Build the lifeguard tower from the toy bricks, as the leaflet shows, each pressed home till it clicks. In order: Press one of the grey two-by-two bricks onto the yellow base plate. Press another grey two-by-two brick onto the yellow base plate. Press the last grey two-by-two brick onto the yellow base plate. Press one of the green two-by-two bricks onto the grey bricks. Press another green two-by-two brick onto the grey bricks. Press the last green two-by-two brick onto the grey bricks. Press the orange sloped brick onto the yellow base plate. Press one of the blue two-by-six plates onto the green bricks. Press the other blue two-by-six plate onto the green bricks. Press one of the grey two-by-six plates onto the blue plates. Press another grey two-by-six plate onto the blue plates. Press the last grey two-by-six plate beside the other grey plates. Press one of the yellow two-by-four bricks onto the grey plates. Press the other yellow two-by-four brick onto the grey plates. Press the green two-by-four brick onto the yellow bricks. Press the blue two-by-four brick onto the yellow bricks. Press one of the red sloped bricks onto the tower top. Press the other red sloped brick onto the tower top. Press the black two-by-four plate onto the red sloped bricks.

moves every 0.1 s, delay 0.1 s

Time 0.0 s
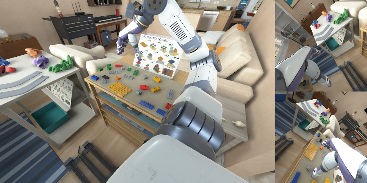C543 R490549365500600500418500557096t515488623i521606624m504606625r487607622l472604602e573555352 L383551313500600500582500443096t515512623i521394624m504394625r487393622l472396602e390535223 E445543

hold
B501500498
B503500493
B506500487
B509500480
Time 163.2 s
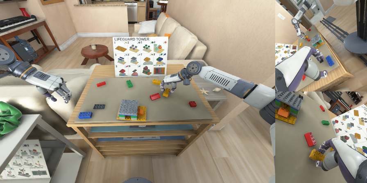C545 R547618371500600500413500549028t515524624i524567626m507567626r490541558l479541553e616566295 L412590327500600500400500500043t515482624i524424626m507424625r490460566l479460559e362560257 E500545

R454469477500523500500m499497499r500501499l500501499
R448473474500527500500e488487513
R446480473500528500500e480494519
R443488472500530500500
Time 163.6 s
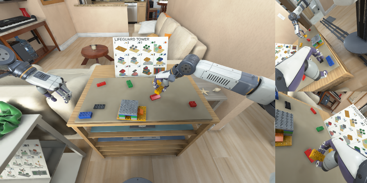C545 R531606363501600500430501572028t515524624i524566626m506567626r490542558l478541552e615560298 L412590328500600500400500500043t515482624i524424626m507424625r490460566l479460559e362560257 E500545

R442495471500531500500
R442499471500531500500
R442499472501530500500e433496535
R444500472500530500500e427491530
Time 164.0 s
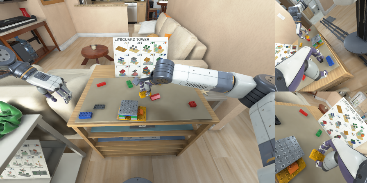C545 R507603351501600500466500594028t515524624i524567626m506567626r490542557l478542552e598560310 L412590327500600500400500500043t515482624i524424626m507424625r490460566l479460559e362560257 E500545

R451501475500526500500e430492522 Le500499500
R462502481500520500500
R477507488500513500500
R489506495
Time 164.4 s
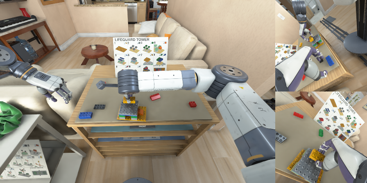C545 R488603341501600500502500600028t515524624i524567626m506567626r490542557l478542552e571557320 L412590327500600500400500500043t515482624i524424626m507424625r490459566l479460559e362560257 E500545

R497508498
R501506500
R500504500
hold
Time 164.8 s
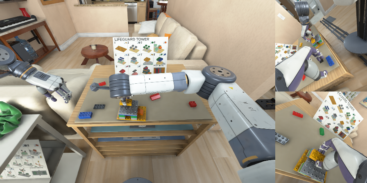C545 R484605339500600500508500600028t515524624i524567626m506567626r490542557l478542552e566559320 L412590327500600500400500500043t515482624i524424626m507424625r490459566l479460559e362560257 E500545

hold
hold
R501500500
R501501500501501499500
hold
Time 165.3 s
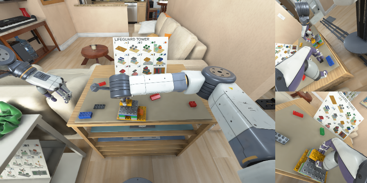C545 R485606339500600500507500600028t515524624i524567626m506567626r490542557l478542552e566559320 L412590327500600500400500500043t515482624i524424626m507424625r490459566l479460559e362560257 E500545

R500502500
R500502501
R500503500
hold
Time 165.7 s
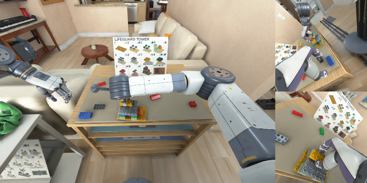C545 R485607339501600501508499600028t515524624i524566626m506567626r490542557l478542552e566559320 L412590327500600500400500500043t515482624i524424626m507424625r490459566l479460559e362560257 E500545

hold
Rt501511498i499495499m500495498
Rt502521495i498490497m500490496r500500501l501499501
R500504500t503531489i498484495m500485493
R500508500t503532488m499484493r500501499l500500499
R500510500i498483495
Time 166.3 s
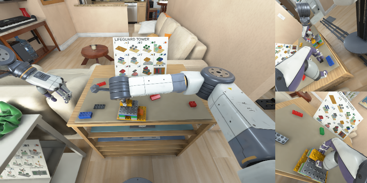C545 R485607339501600501508499600026t515525624i523566625m506566625r490542558l479541553e565560320 L412590327500600500400500500043t515482624i524424626m507424625r490459566l479460559e362560257 E500545

R500511500
R500510500t504531489r500501499
R500508500t503524493i498487497m500488496r500500499
R500505500t501508498i500496499m500496499r500499500
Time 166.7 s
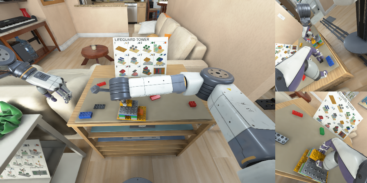C545 R484608340501600502508498600025t515525624i523566625m505566625r490543557l478541551e565560321 L412590328500600500400500500043t515482624i524424626m507424625r490459566l479460559e362560258 E500545

R500502500t500499500i500501500m500501500r500500501
R500502500t500497500i500503500m500503500
R500500500t500496500i500505500m500505500
R500496500
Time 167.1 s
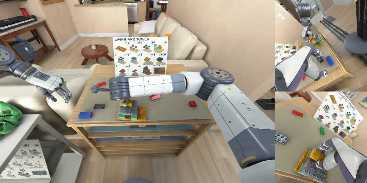C545 R485608339501600501508499600031t515523624i523568626m506568625r490543557l478541551e565560320 L412590327500600500400500500043t515482624i524424626m507424625r490459566l479460559e362560257 E500545

R500491500i500504500m500503500l500500501
R500490501m500502500r500498503
R501492503r500499504l501498505e500493500
R501494508499500500500t500500501r500498506l501499503e502494500
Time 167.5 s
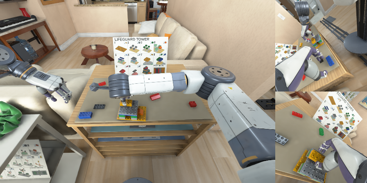C545 R484605340501600501508499600037t515520624i523573626m506572625r490542559l478541552e565559320 L412590327500600500400500500043t515482624i524424626m507424625r490459566l479460559e362560257 E500545

R502495513m501501500l501498505e504495500
R502499515499500501500r500498503l500499504e504498500
R501501514r500500502l500499504 Le500502500
R501505509r500500502l500500502
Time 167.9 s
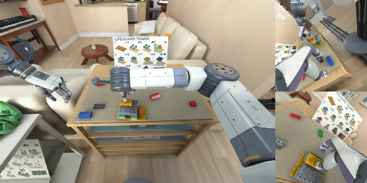C545 R485602344500600500508500600038t514520625i523573626m506573625r490540564l478539558e566556320 L412589327500600500400500500043t515482624i524424626m507424625r490459566l479460559e362559257 E500545

R501508504
R501513500
R500516500t501500500
R500522501
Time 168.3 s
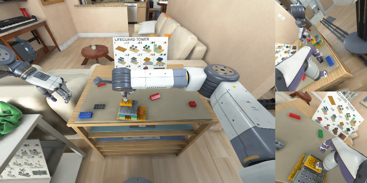C545 R485605346500600500508500600038t514520624i523573626m507573625r490540566l478539559e567557321 L412590328500600500400500500043t515482624i524424626m507424625r490460566l479460559e362560258 E500545

R500524501
R501524501
R501523501t503499501
R501516502
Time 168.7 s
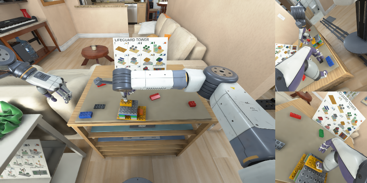C545 R485606347499600499508501600037t513521623i523573626m507573625r490540566l478539559e567559322 L412590328500600500400500500043t515482624i524424626m507424625r490459566l479460559e362560259 E500545

R501509501t504499502
R501501501
R500495500t504499502
R500494500
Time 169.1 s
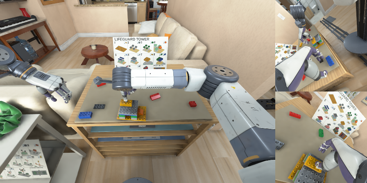C545 R485605346500600498508502600038t515520625i523573626m507573625r490540566l478539559e567558320 L412590327500600500400500500043t515482624i524424626m507424625r490459566l479460559e362560257 E500545

Rt501500500
R500498500t498501499
hold
hold
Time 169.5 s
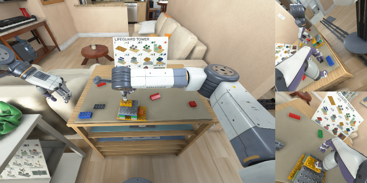C545 R485603346500600500508500600038t516520625i523573626m507573625r490540566l478539559e567557320 L412589328500600500400500500043t515482624i524424626m507424625r490459566l479460559e362560257 E500545

R500498500
R501495500
R504491504500498500500
R509488510500494500500t500494500i500506500m500506500
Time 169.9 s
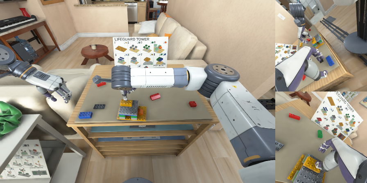C545 R486602346500600500508500600038t515521624i523573626m507573625r490540566l478539559e567557320 L412590327500600500400500500043t515482624i524424626m507424625r490459566l479460559e362560257 E500545

R519489520500486500500t500482500i500518500m500518500
R529492530500479500500
R538496539500473501500
R542499543499470501500
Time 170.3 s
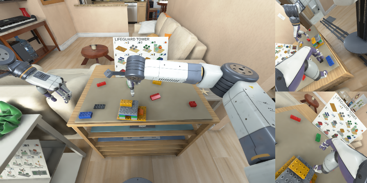C545 R494598356501600500485500599069t515505624i523589626m507590625r490540566l478539559e578555318 L412590327500600500400500500043t515482624i524424626m507424625r490459566l479460559e362560257 E500545

R544502545500469500500e544504482
R543504545500469500500
R543508545500469501500
R542512544500470501500
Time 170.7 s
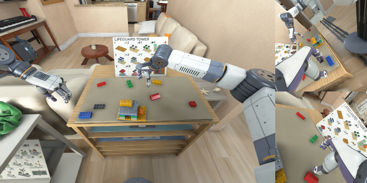C545 R512599374501600499445501583074t515502624i523591626m507591625r490540566l478539559e595557312 L412590327500600500400500500043t515482624i524424626m507424625r490460566l479460559e362560257 E500545

R542518543501470501500
R540520542501471500500
R535520537501474500500
R529517531501478500500
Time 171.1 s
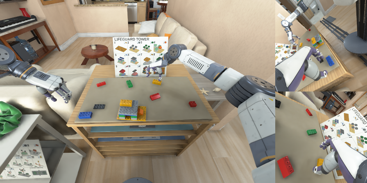C545 R528606391500600499416501554074t515502624i523591626m507591625r490540566l478539559e594563311 L412590327500600500400500500043t515482624i524424626m507424625r490459566l479460559e362560257 E500545

R523513524501483500500
R515509515500489499500
R508504508500494499500
hold
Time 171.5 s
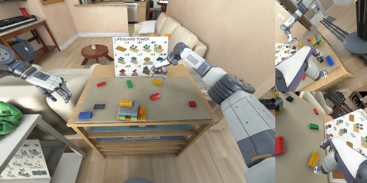C545 R536611400500600499406500535074t515502624i523591626m507591625r490540566l478539559e581565316 L412590327500600500400500500043t515482624i524424626m507424625r490460566l479460559e362560257 E500545

hold
hold
hold
hold
R499507500501500500500
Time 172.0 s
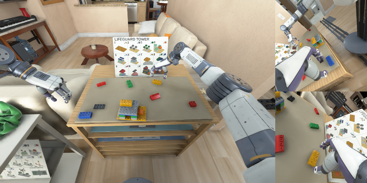C545 R537611400500600499406500534074t515502624i523591626m507591625r490540566l478539559e579564317 L412590327500600500400500500043t515482624i524424626m507424625r490459566l479460559e362560257 E500545

R499514501
R499520501
R499520501t500506500i500496500m500495500
R499519500
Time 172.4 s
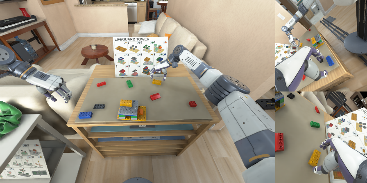C545 R537615401500600500406500534074t515502624i523591626m507591625r490540566l478539559e579567317 L412590327500600500400500500043t515482624i524424626m507424625r490459566l479460559e362560257 E500545

R499515500t500506500m500495500
R500510500t500505500i500496500m500495500
Rt500505500i500496500m500495500
R500502500t499500500i500496500m500499500
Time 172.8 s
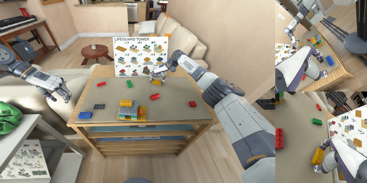C545 R536622401500600500406500534063t515508624i523586626m507586625r490540566l478539559e577570317 L412590327500600500400500500043t515482624i524424626m507424625r490459566l479460559e362560257 E500545

Rt500502500i500501500
Rt500507500i500499500m500497500r500500499l501500499
Rt500509500r500500497l501500497
Ri500497500
Ri500496500m500496500r500500497
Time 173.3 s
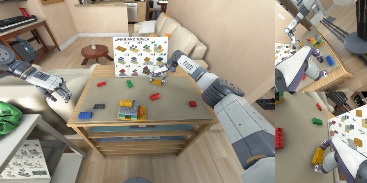C545 R536622401500600500406500534060t515510624i523586626m507585625r490540565l479539558e577570317 L412590327500600500400500500043t515482624i524424626m507424625r490459566l479460559e362560257 E500545

Rr500500497l500500498
Rl500500498
Rt501507500i500497500r500500497l500501498
R500498500
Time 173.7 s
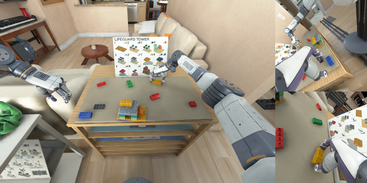C545 R536622401500600500406500534060t515510624i524585626m507585625r490540561l479539555e577570317 L412590327500600500400500500043t515482624i524424626m507424625r490459566l479460559e362560257 E500545

R500494500r500501498l500501498
R498483497
R494468492500499500500e516486497
R486456481501498500500r499501499l500501499e527484494
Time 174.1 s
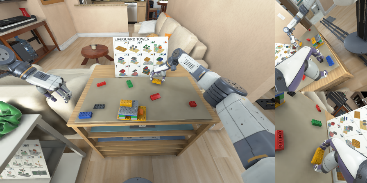C545 R536617400500600500406500534060t516510625i524585626m507585626r490541559l479540553e579569316 L412590327500600500400500500043t515482624i524424626m507424625r490459566l479460559e362560257 E500545

R476452467500496500500e531483491
R468459456500495500500e529488490
R463470450499495501500e523493491
R461483447499495501500e518497492
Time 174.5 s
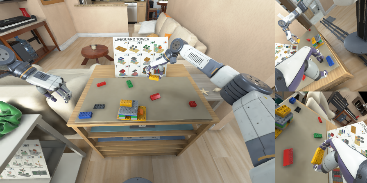C545 R525600386501600501404500529060t516510625i524585626m507585626r490542558l478541552e590562314 L412590327500600500400500500043t515482624i524424626m507424625r490459566l479460559e362560257 E500545

R460493446499494501500e512500494
R460499447499494500500e506500497
R460501447499494500500
R460500447499494501500
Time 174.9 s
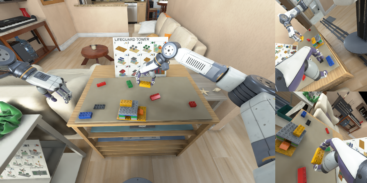C545 R509597364501600501402500521060t516510625i524585626m507585626r490542558l478541552e596562311 L412590327500600500400500500043t515482624i524424626m507424625r490459566l479460559e362560257 E500545

R460500447499494501500
R461501447499494500500
R462500449499495500500e486497507
R468502457500496500500e485497507
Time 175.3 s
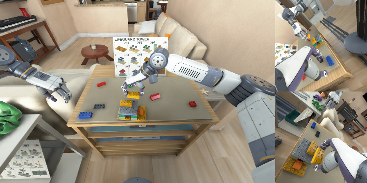C545 R493597342500600500401500513060t516510625i524585626m507585626r490542558l478541552e593562312 L412590327500600500400500500043t515482624i524424626m507424625r490460566l479460559e362560257 E500545

R476507467500496500500e489500505
R485513480
R493520492
R498520498
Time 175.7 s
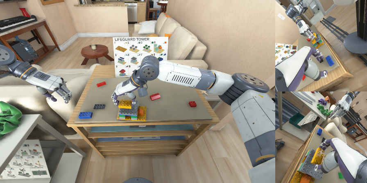C545 R484601330501600500400501509060t516510625i524585626m507585626r490542558l478541552e588562314 L412590327500600500400500500043t515482624i524424626m507424625r490459566l479460559e362560257 E500545

R500515500
R501507500
hold
R500500500
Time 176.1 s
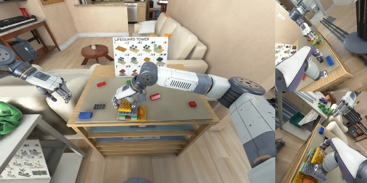C545 R484606330500600500400500509060t516510625i524585626m507585626r490542558l478541552e588566314 L412590327500600500400500500043t515482624i524424626m507424625r490459566l479460559e362560257 E500545

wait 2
R499500503501499500500
R499499504502499500500
R499500504
hold
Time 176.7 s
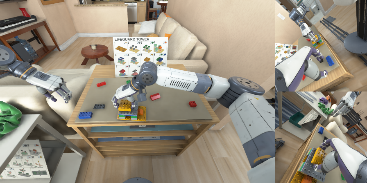C545 R484606331500600502400500508060t516510625i524585626m507585626r490542558l478541552e588566314 L412590327500600500400500500043t515482624i524424626m507424625r490459566l479460559e362560257 E500545

hold
R500502500
R500503500
R500503500
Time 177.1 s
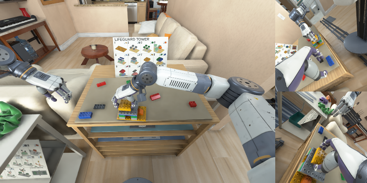C545 R484606331500600502400500508060t516510625i524585626m507585626r490542558l478541552e588566314 L412590327500600500400500500043t515482624i524424626m507424625r490459566l479460559e362560257 E500545

hold
hold
R500505500t500516499i499493500m499492499l501500501
R500508500t501527496i499487499m499487497
R500510500t501534493i499484498m499483496r500501499l501500500
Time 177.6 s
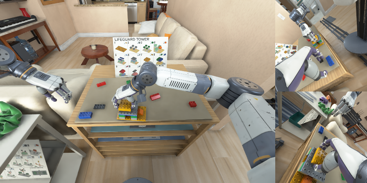C545 R484607331500600502400500508060t516510625i524585626m507584625r490542558l478541552e588566314 L412590327500600500400500500043t515482624i524424626m507424625r490459566l479460559e362560257 E500545

R500511501t502535492l500500499
R500509501t502536492i499484498r500501498
R501506501t501527495i499488499m500488498
R500504501t500509500i500496500m500496500r500500501
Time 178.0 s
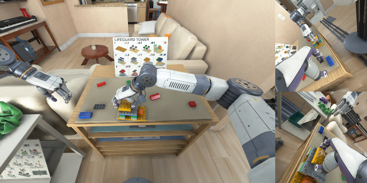C545 R484608332500600502400499508057t515511624i523583625m506583624r490543557l478541552e587567314 L412590328500600500400500500043t515482624i524424626m507424625r490459566l479460559e362560258 E500545

R500501501t500499500i500501500m500501500l500500501
R501500500t500497500i500503500m500503500
R501499500t500496500i500505500m500505500
R500496500t500495500i500505500m500505500r500500502l501498502
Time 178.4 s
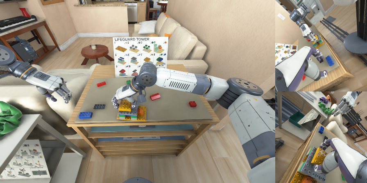C545 R484607331500600502400500508062t515508624i524585625m506585625r490542558l478541552e588567314 L412590327500600500400500500043t515482624i524424626m507424625r490459566l479460559e362560257 E500545

R499492500t500496500r500501503l500499503
R498490500t500498500i500501500r500498506l500500503
R495491501l500500503
R487493501499500500500r500499502l500500503
